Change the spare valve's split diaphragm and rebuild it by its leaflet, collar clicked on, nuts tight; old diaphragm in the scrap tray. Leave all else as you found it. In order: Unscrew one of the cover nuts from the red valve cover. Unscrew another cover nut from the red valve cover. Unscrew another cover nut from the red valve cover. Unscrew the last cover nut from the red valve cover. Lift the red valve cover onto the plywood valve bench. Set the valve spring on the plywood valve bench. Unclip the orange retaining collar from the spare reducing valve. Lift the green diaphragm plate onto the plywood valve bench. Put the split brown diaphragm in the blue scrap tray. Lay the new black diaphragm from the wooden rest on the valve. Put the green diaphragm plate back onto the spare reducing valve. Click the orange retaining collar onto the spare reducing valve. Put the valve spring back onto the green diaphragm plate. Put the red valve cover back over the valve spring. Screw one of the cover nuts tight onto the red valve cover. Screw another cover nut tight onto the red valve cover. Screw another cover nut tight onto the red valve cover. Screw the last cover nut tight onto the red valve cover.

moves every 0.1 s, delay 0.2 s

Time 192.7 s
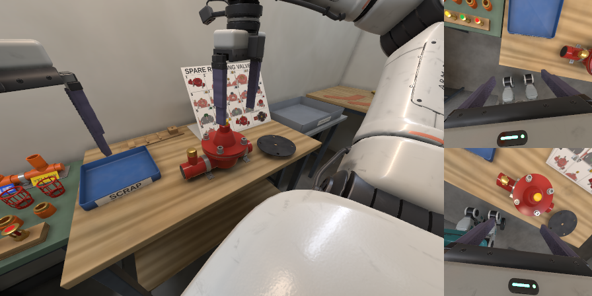C536 R506539347500600500562500578128e575493325 L430543296500600500562500578128e421488222 E448536

hold
R500498500 L500498500
R500494500e500494500 L500494500e500494500
R500488500e500487500 L500488500e500487500
R500482500e500482500 L500482500e500481500
R500477500e499479500 L500477500e501479500
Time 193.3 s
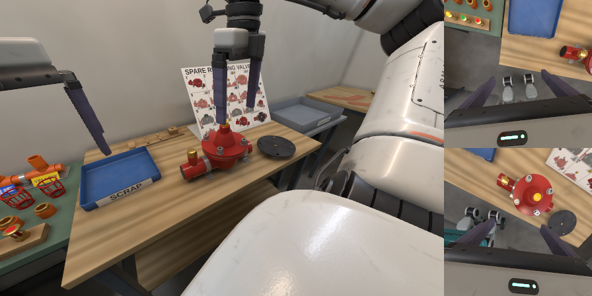C536 R507538347500600500562500578128e575494325 L430542296500600500562500578128e422489222 E448536

R500474500e499477499 L500474500e502478501
R500477500e499478499 L500476500e501479501
R500480500e500479500 L500479500e500480500
R500480500e500480500 L500481500e499480500
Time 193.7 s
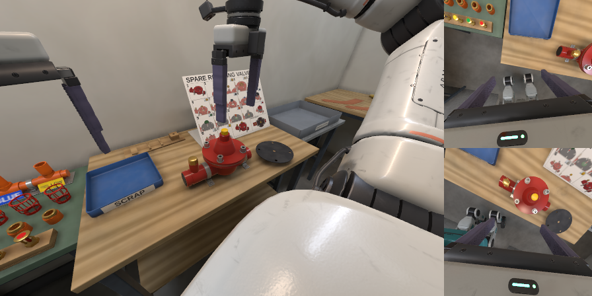C536 R506537347500600500562500578128e575494325 L430541296500600500562500579128e422489222 E448536

R500479500e500479500 L500480500e500480500
R500481500e500480500 L500481500e500480500
R500481500e500480500 L500480500e500480500
R500480500e500480500 L500480500e500480500
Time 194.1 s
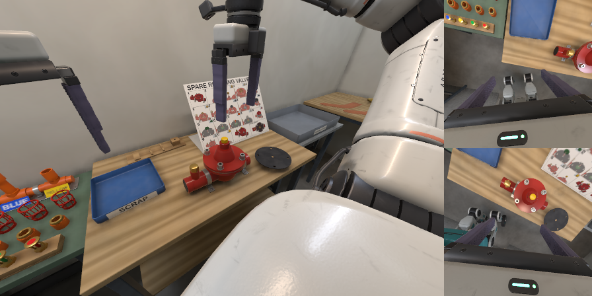C536 R506537347500600500562500578128e574492325 L430541296500600500562500578128e422488223 E448536

R500480500e500480500 L500480500e500480500
R500481500e500481500 L500481500e500480500
R500482500e500481501 L500481500e499480500
R500480500e500480501 L500480500e499480500
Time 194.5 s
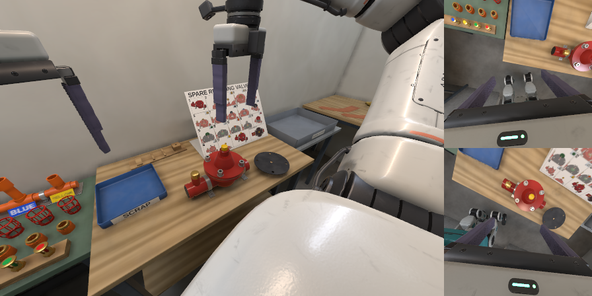C536 R507537347500600500562500578128e574493325 L430541296500600500562500579128e422489223 E448536

R500479500e500479500 L500480500e500479500
R500480500e500480500 L500481500e500479500
R500485500e501482501 L500484500e498480499
R500491500e502487501 L500490500e498486499
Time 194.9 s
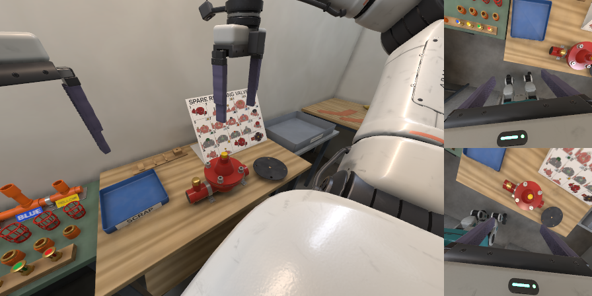C536 R507537347500600500562500578128e574492325 L430541296500600500562500579128e422488222 E448536

R500496500
hold
hold
hold
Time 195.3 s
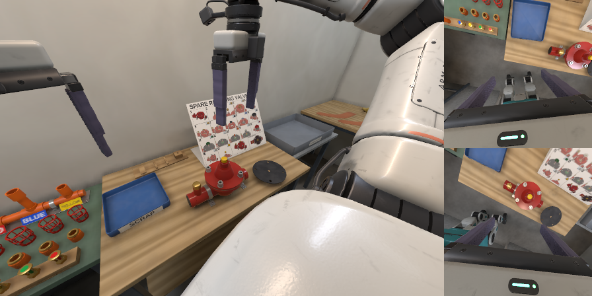C536 R507539347500600500562500578128e575493325 L430543296500600500562500579128e421488222 E448536

L500499500
hold
R500500500500501500500
R501500500500502500500
R502501501500504501500
R504501501499507501500
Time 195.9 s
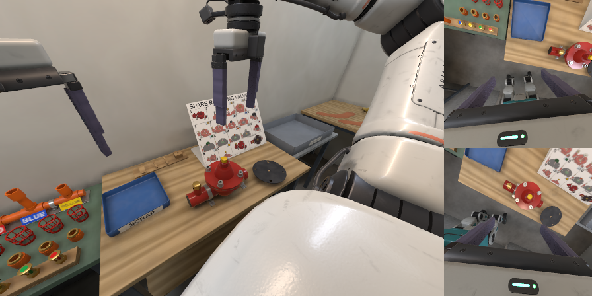C536 R507539347500600500562500578128e575493325 L430542296500600500562500578128e421488222 E448536

R505502502499509501500
R505503502499511501500
R506503502499513501500
R507504502499516501500
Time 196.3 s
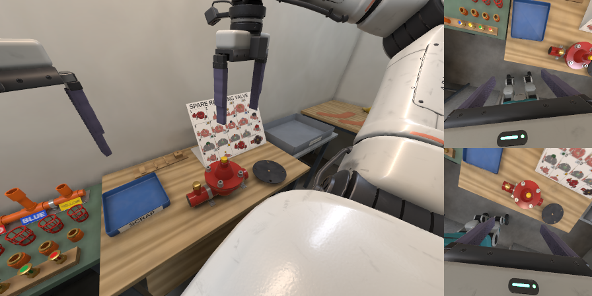C536 R508539347499600499570501572128e577494325 L430542296500600500562500578128e421488222 E448536

R507505502498517501500
R508506502497519502500e509511502
R508507502497521502500e511514502
R508508502497522502500e510513501
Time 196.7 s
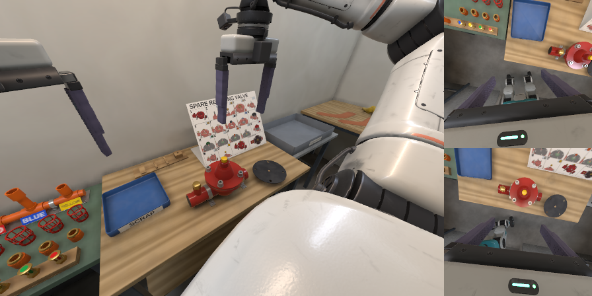C536 R511541348496600498584504554128e580497324 L430542296500600500562500578128e421488222 E448536

R507508501496524501500e510513501
R507509500495525501500e509514502
R506511500495526501500e509515501
R505512500494527501500e508516502
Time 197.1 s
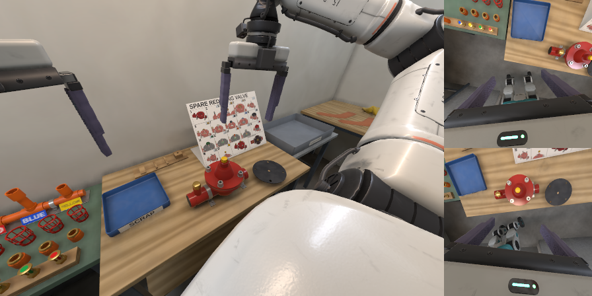C536 R514545349492600494597509523128e584503325 L430543296500600500562500578128e421488222 E448536

R503512499493528501500e508517503
R502513498493528500500e507518503
R501514497492529499500e506519504
R499514496492529499500e504520505
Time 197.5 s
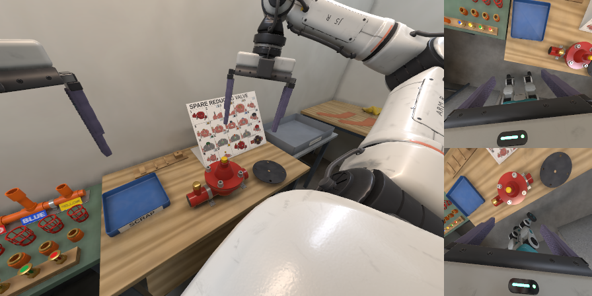C536 R516550349487599490598511481128e588510326 L430543296500600500562500578128e421488222 E448536

R497514495491529499500e502520506
R495514494490530498500e500520507
R493514494490530497500e499521508
R491514493490529496500e496519509
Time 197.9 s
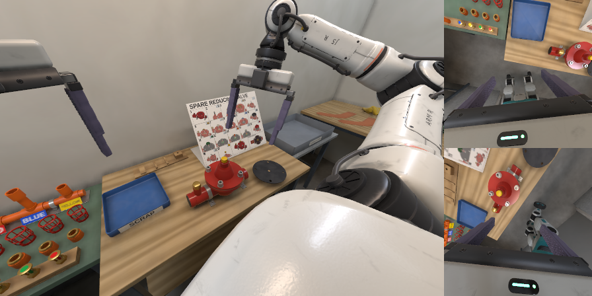C536 R516555348483597485584506445128e590519328 L430543296500600500562500579128e421488222 E448536

R489513491490528495500e495518509
R488512490490528495500e493519510
R487511490490528494500e492517510
R486510490491528493500e490514511
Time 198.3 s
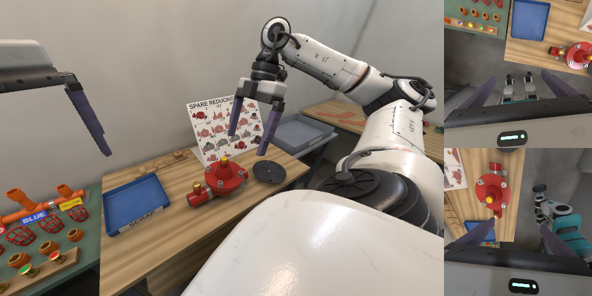C536 R512562344479595478547490412128e589527331 L430543296500600500562500579128e421488222 E448536

R485510489491527492500e489513511
R484508488492526492500e487512511
R484507488493526492500e486511511
R484505488494526491500e485509511
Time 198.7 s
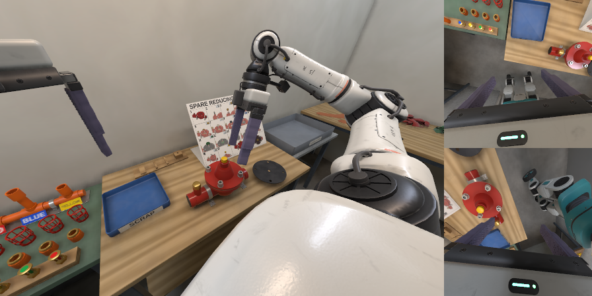C536 R506566340479594474506474404128e585534336 L430543296500600500562500578128e421488222 E448536

R484505488494525491500e484505511 Le499499500
R485504488495525491500e484503510
R486503489496524490500e484501510 Le500501500
R487503488497523490500e482500509
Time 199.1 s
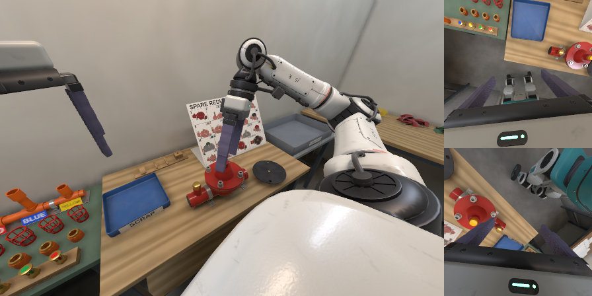C536 R499570334481594472466467412128e578539341 L430543296500600500562500579128e421488222 E448536

R487502489498523491500e484498508 Le500501500
R489502490499523491500e483496506
R490501491500522491500e484494506
R491501491501522492500e484494506
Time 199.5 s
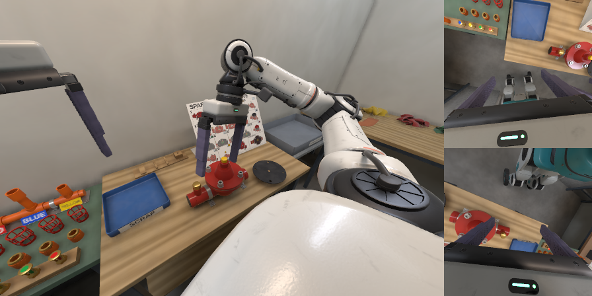C536 R493571329485595474433471431128e571538345 L430543296500600500562500578128e421488222 E448536

R492500492502521492500e486492505
R493500493502520493500e486490504
R494500494503519494500e486492504
R495500495504519494500e488490503
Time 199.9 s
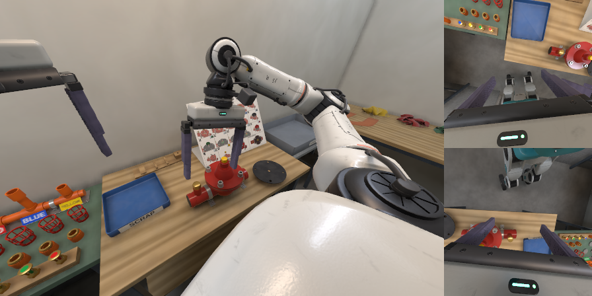C536 R489571325490597479412482457128e564535348 L430543296500600500562500578128e421488222 E448536

R496500496504518495500e489489502
R496499497504517496500e490492502
R497499498503515496500e490490501
R498500498503514496500
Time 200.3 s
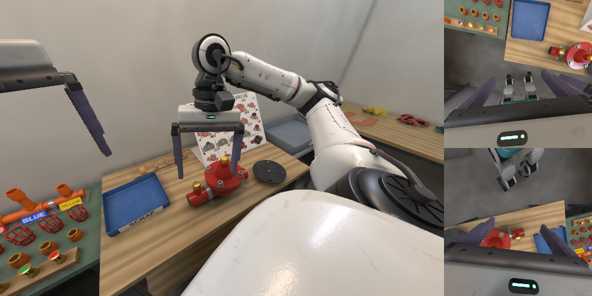C536 R487571323494599487402492483128e558531349 L430543296500600500562500578128e421488222 E448536

R498499498504513497500
R499499499504512498500e493492500
R499500499503511498500
R499500499503509499500e497491499
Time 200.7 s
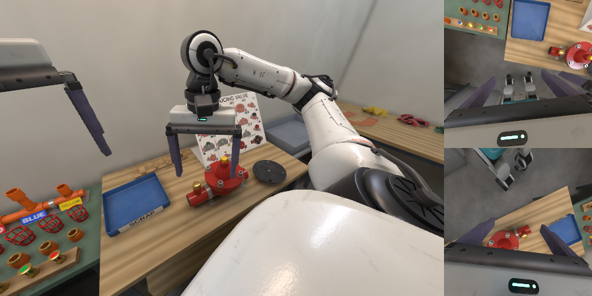C536 R486570322498600494400498505128e554527350 L430542296500600500562500578128e421488222 E448536

R499500500503507499500
R500499500502505499500
R500499500501504499500
hold
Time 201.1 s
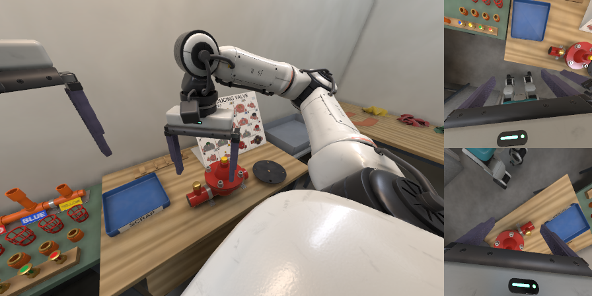C536 R485570322499600499402500519128e553524350 L430543296500600500562500578128e421488222 E448536

R500500500500501500500
hold
hold
hold
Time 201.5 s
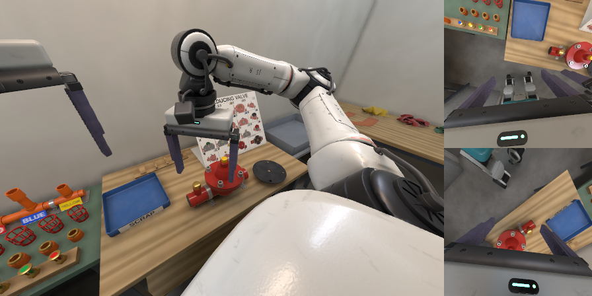C536 R485570322500600500403500523128e552524350 L430543296500600500562500578128e421488222 E448536

B500500496
B500500490
B500500483
B500500476
B500500469
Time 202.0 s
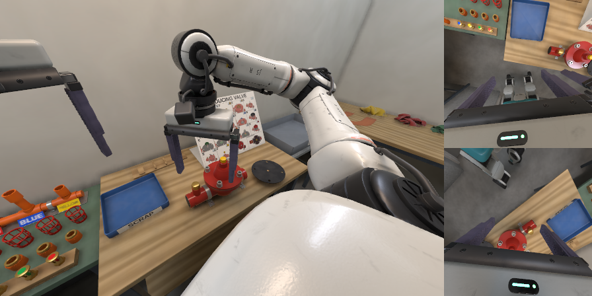C536 R485570322500600500403500523128e552524350 L430543296500600500562500579128e421488222 E448536

L501500501 B500500463
R501500501 B500500457
B500500452
B500500446
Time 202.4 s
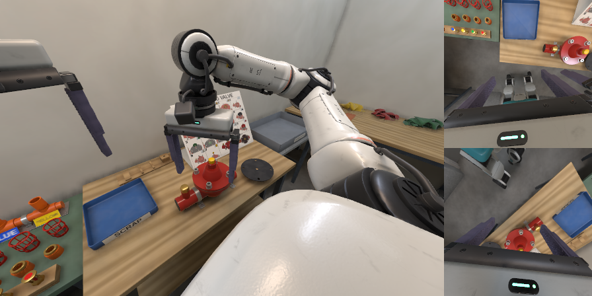C536 R485570322500600500403500523128e552524350 L430543296500600500562500579128e421488223 E448536

B500500441
B500500436
B500500432
B500500428
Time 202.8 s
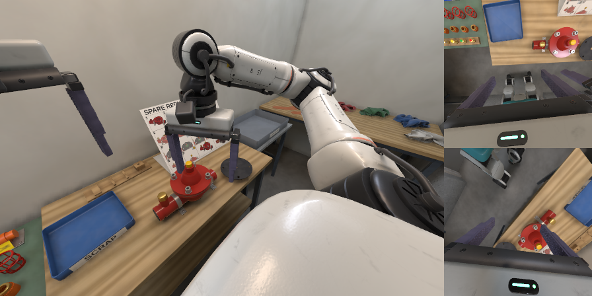C536 R485570322500600500403500523128e552524350 L430543296500600500562500578128e422488223 E448536

B500500425
B500500422
R501500500 B500500420
L501500500 B500500418
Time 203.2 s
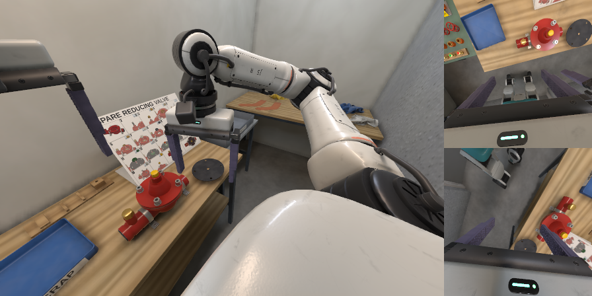C536 R485570322500600500403500523128e552524350 L430543296500600500562500578128e422488223 E448536

B500500416
B500500415
B500500416
B500500417
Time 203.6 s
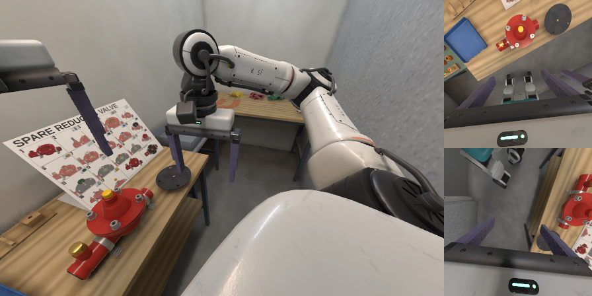C536 R486570322500600500403500523128e553524350 L430543296500600500562500579128e422488223 E448536

B500500417
B500500418
B500500421
B500500424
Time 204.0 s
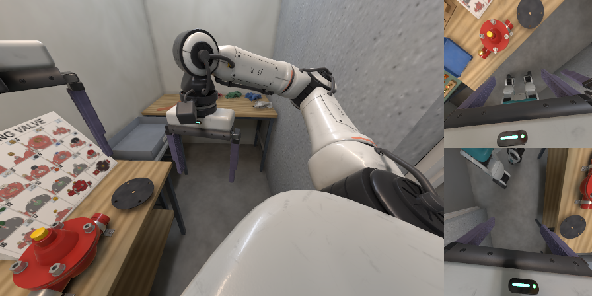C536 R486570322500600500403500523128e553524350 L430543296500600500562500578128e422488223 E448536

B500500426
B500500430
B500500434
B500500439
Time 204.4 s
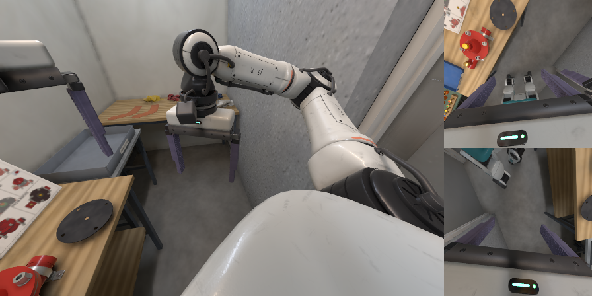C536 R486570322500600500403500523128e553524350 L430543296500600500562500578128e422488223 E448536

L499500500 B500500443
R499500500 B500500449
B500500454
B500500460
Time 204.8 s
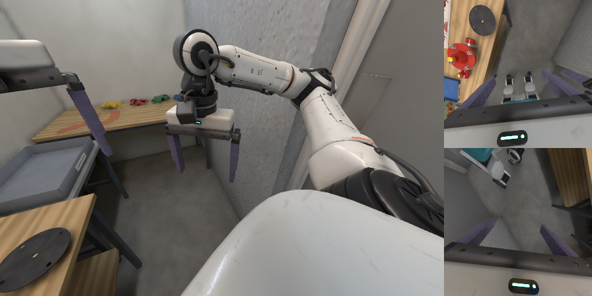C536 R486570322500600500403500523128e552524350 L430543296500600500562500578128e422488223 E448536

R500500499 B500500467
L500500499 B500500473
B500500480
R499500500 B500500486
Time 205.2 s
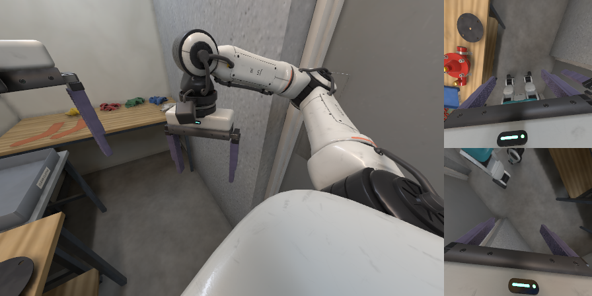C536 R485570322500600500403500523128e552524350 L430543296500600500562500578128e421488223 E448536

L499500500 B500500493
R499500500 B504500498
B513500501
B526500501
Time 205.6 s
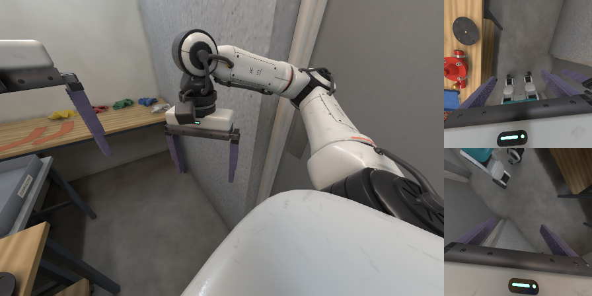C536 R485570322500600500403500523128e552524350 L430543296500600500562500578128e421488222 E448536

B538500500
B549500499
B556500499
L499500500 B561500500
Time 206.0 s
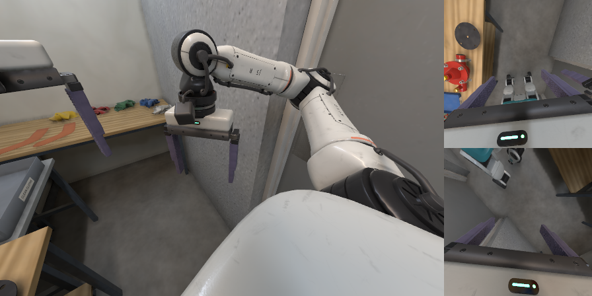C536 R485570322500600500403500523128e549524352 L430542296500600500562500579128e419488224 E448536

B563500500
B563500500
B559500500
B552500500
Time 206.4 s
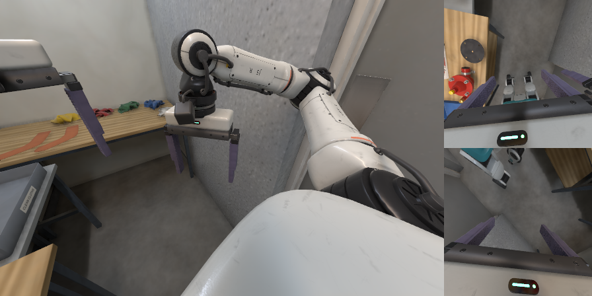C536 R485570322500600500403500523128e549524352 L430543296500600500562500579128e418488225 E448536

B543500500
B533500500
B521500500
hold
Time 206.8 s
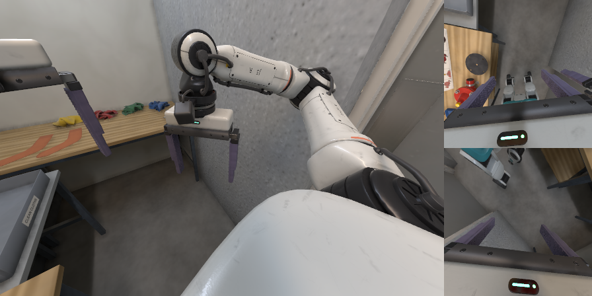C536 R485570322500600499403500523128e551524351 L430543296500600500562500579128e420488223 E448536

B501500504
B499500511
B500500520
B500500528
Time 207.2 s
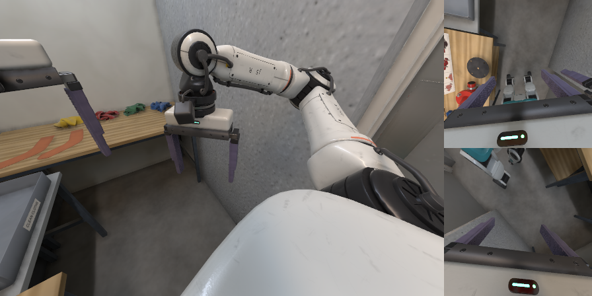C536 R485570322500600499403501523128e552524349 L430543296500600500562500578128e422488222 E448536

R499500500 B500500536
L500500499 B500500543
B501500550
R499500500 B501500556
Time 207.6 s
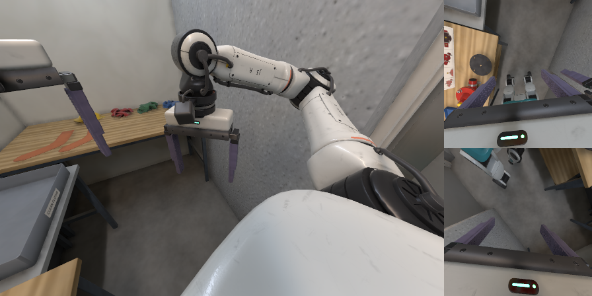C536 R485570322500600500403500523128e552524350 L430543296500600500562500579128e421488222 E448536

L499500500 B500500562
B500500567
R500500499 B500500572
L500500499 B500500576
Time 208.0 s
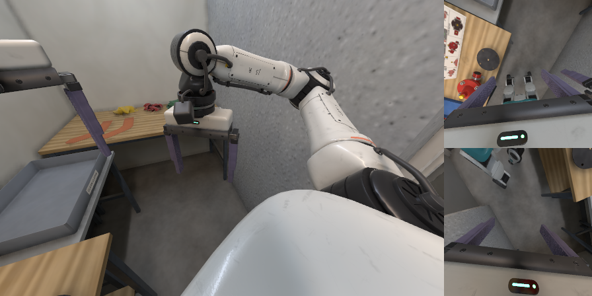C536 R485570322500600500403500523128e548524351 L430543296500600500562500579128e421488220 E448536

B500500579
B500500580
B500500582
B500500583
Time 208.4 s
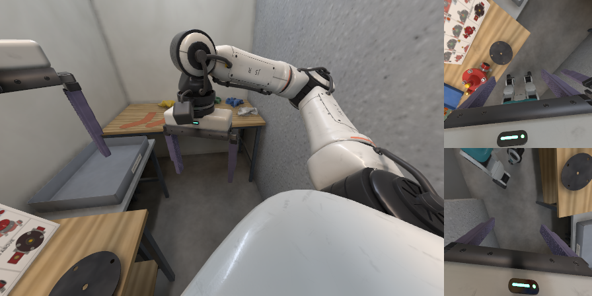C536 R485570322500600499403500523128e551524350 L430543295500600500562500579128e421488222 E448536

B500500582
B500500581
L500500500 B500500579
B500500576
